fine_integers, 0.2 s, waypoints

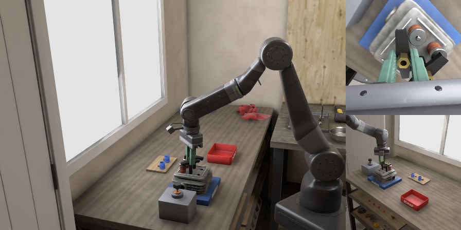R 438 322 150, 1 4 -100, 99 -16 0, 20. Base. Camera -633 1105 785, 79 -52 -31, -56 -83 -4
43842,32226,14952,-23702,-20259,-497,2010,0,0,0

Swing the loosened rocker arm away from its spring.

43832,32258,14874,-22401,-21908,-109,2,7,3,-1
